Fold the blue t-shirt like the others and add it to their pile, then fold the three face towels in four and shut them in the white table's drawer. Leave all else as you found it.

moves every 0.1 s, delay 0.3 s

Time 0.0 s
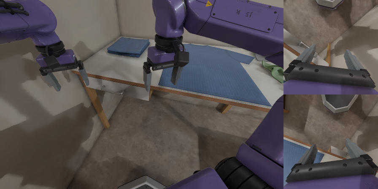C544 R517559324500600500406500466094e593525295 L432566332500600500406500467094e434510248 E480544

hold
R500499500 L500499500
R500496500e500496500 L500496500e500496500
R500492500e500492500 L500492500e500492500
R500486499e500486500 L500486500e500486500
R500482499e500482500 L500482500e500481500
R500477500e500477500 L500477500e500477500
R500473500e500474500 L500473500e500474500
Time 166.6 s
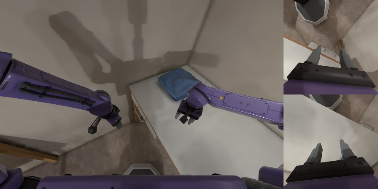C551 R555632314500600501412500548059e626566273 L465632309506599508424500565060e424510275 E500552

hold
R499499498
hold
hold
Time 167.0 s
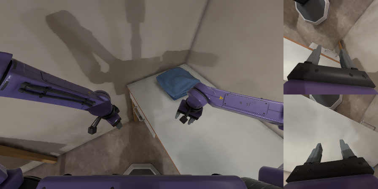C552 R555632313500600500412500548059e626566269 L465632308506600507424500565060e424509271 E500552

hold
hold
hold
hold
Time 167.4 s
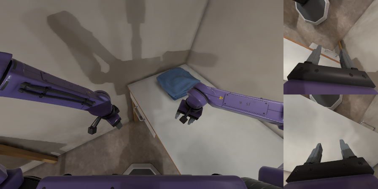C551 R555632314500600500412500548059e626566270 L465632309506600508424500565060e424510273 E500552

hold
R500503500e500504500 L500503500e500504500
R500510500e500510500 L500510500e500510500
R500519500e500519500 L500519500e501519501
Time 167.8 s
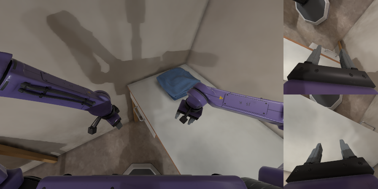C551 R555632314500600500412500548059e626566270 L465632309506600508424500565060e424510273 E500552

R500528500e500525500 L500528500e503525503
R500533500e500528501 L500533500e505528504
R500532500e500528501 L500532500e503529503
R500530500e500528500 L500530500e502528501
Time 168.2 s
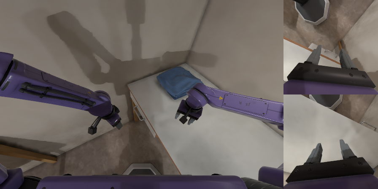C551 R555632314500600500412500548059e626565270 L465633309506600507424500565060e424509273 E500552

R500528500e500528500 L500528500e500528500
R500527500e500528500 L500527500e500528500
R500526500e500527500 L500526500e499527499
R500526500e500527500 L500526500e499527499
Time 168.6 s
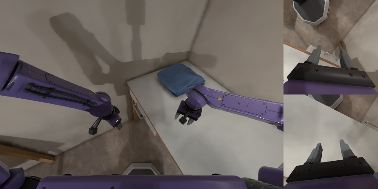C551 R555634314500600500412500548059e626566270 L465634309506600507424500565060e425509274 E500552

R500525500e500527500 L500525500e498526498
R500520500e500525499 L500520500e495525495
R500512500e500517499 L500512500e495517495
Le496508497
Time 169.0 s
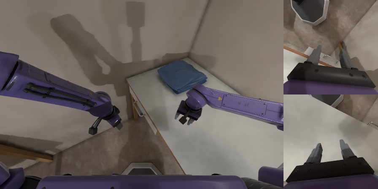C551 R555634314500600500412500548059e626565270 L465634309506600507424500565060e425509274 E500552

hold
hold
hold
hold
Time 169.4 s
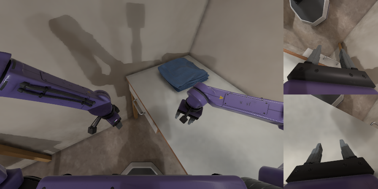C551 R555632314500600500412500548059e626566270 L465632309506600508424500565060e424510272 E500552

hold
L499501500501503500500
L499502501503506499500
L498503503505511499500
L498504505507515499500
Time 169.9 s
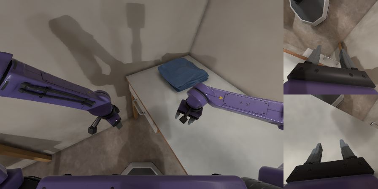C551 R555632314500600500412500548059e626566270 L465632309506600508424500565060e424510272 E500552

L498505507509517499500
L498506507509518498497
L499506507509518498500
L499507507509518498500
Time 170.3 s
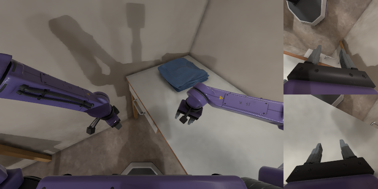C551 R555632314500600500412500548059e626566270 L465633309508599511431498572060e424510272 E500552

L499507509509518499500
L500508509509518499500
L500508509509518499500
L501508508509518498500
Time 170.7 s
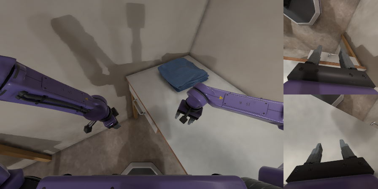C551 R555632314500600500412500548059e626566270 L464635312513597519447491584057e426509272 E500552

L501508509509518498500
L501508510509518498497
L501509511510518499497e537512508
L501509511510518498500e518512513
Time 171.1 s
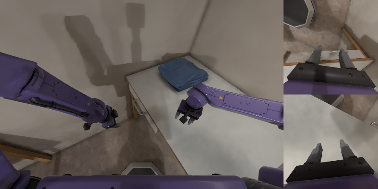C551 R555632314500600500412500548059e626566270 L464638315519595526465482592057e439508273 E500552

L501510511510518498500e504512518
L501510512509518498500e494512520
L502510512509518499500e488513522
L502511512509518499500e483513522
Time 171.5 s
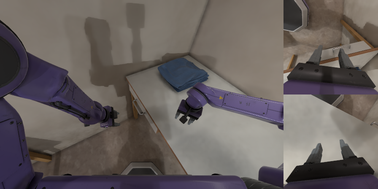C551 R555632314500600500412500548059e626566270 L465641318527591531485473595054e453511275 E500552

L502511512509518499500
L502512512509518498497
L503511512509518498500
L503511512509518498500
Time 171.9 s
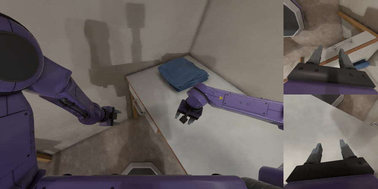C551 R555632314500600500412500548059e626566270 L465644322535587533504463593054e450515282 E500552

L503511512509518499500
L503512513509518499500
L504512513509518499500
L503512513509518498500
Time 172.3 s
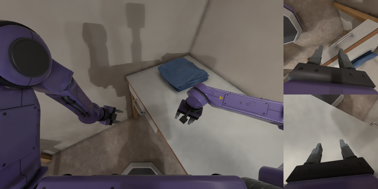C551 R555632314500600500412500548059e626566270 L466648326544583534522454586051e447521288 E500552

L504512513510517498500
L504512514511515496497
L504513515513512494500
L504514516514509492500
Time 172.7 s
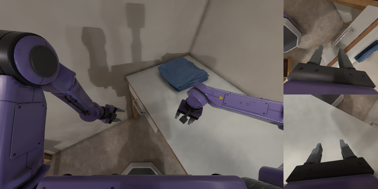C551 R555632314500600500412500548059e626566270 L468652331552579532538445574051e444527294 E500552

L505515518516507490500
L506515520516506489500
L507516521516506489500
L508516522516505489500
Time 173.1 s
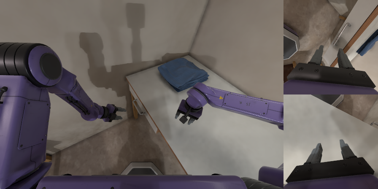C551 R555632314500600500412500548059e626566270 L469656335562571533545433559048e438535300 E500552

L510517522517505489500
L512517522517505489497
L515517521517506489500
L518517519516506490500
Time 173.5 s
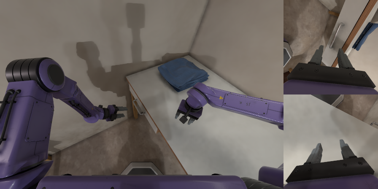C551 R555632314500600500412500548059e626566270 L471662342572556540540419542048e430548305 E500552

L522517518513505491500
L526517517510503493500
L533516519506502496500
L539515520
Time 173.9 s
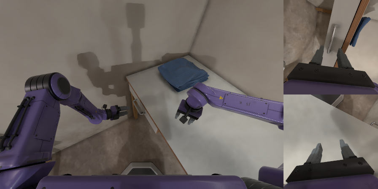C551 R555632314500600500412500548059e626566270 L476667349581539544531408523045e426564308 E500552

L538513519
L533510516
L521506510
hold
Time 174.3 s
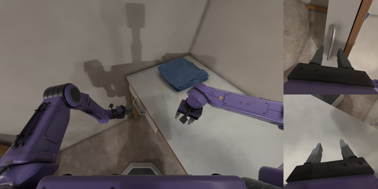C551 R555632314500600500412500548059e626566270 L486673356585530544526404513045e430576309 E500552

hold
hold
hold
L500500500500500500460
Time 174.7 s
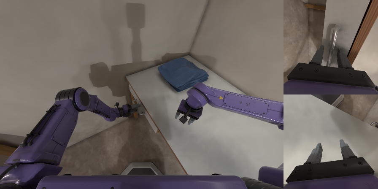C551 R555632314500600500412500548059e626566270 L494676360585530544526404514045e435581309 E500552

L500500500500500500460
L500500500500500500473
hold
hold
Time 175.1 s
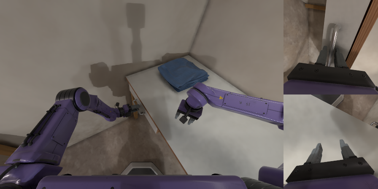C551 R555632314500600500412500548059e626566270 L494676360585530544526405514013e435581309 E500552

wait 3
L499499499
L497499498
L493499496
L488499493
L482499491
L478499488
L475499487
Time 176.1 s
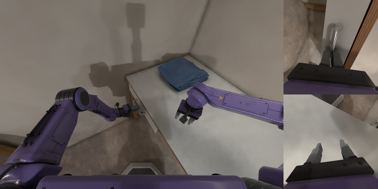C552 R555632314500600500412500548059e626566270 L494676359585530544526405514012e435580309 E500552

L473499486
L473499485
L473499485
L473499486
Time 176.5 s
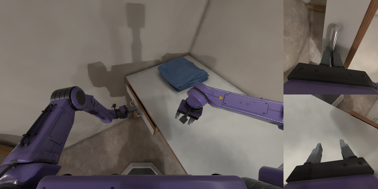C552 R555632314500600500412500548059e626566270 L487676356585530544526405514012e431579309 E500552

L473499485
L473499486
L473499486
L473499486
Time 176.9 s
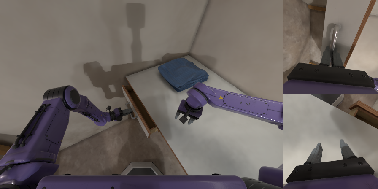C552 R555632314500600500412500548059e626566270 L479676351585530544526405514012e426578308 E500552

L472499485
L472499485
L472499485
L473499486
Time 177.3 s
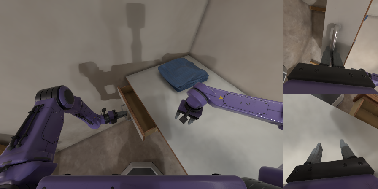C552 R555632314500600500412500548059e626566270 L470676347585530544526405514012e421577307 E500552

L473499486
L473499486
L473499486
L474499487
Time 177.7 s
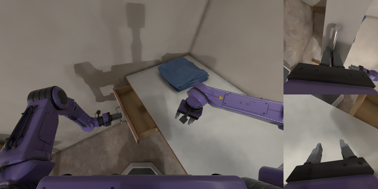C552 R555632314500600500412500548059e626566270 L461676342585530544526404514012e416576306 E500552

L477499488
L482499491
L487499493
L492499496
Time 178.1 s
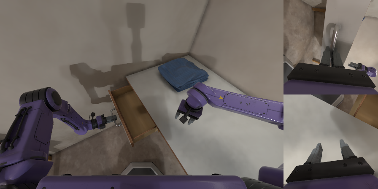C552 R555632314500600500412500548059e626566270 L452676337585530544526404514012e410576304 E500552

hold
hold
hold
hold
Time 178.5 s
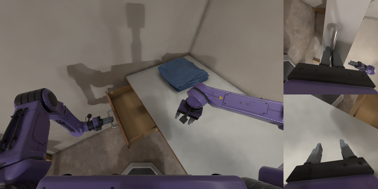C552 R555632314500600500412500548059e626566270 L447676335585530544526404514012e408576303 E500552

L497499499
L495499497
L493499496
L492499496
L492499496
L492499496
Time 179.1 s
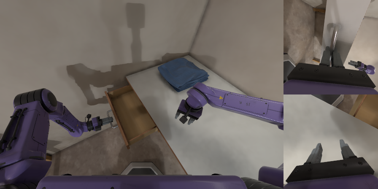C552 R555632314500600500412500548059e626566270 L447676335585530544526404514012e407576303 E500552

L492499496
L492499496
L492499496
L492499496
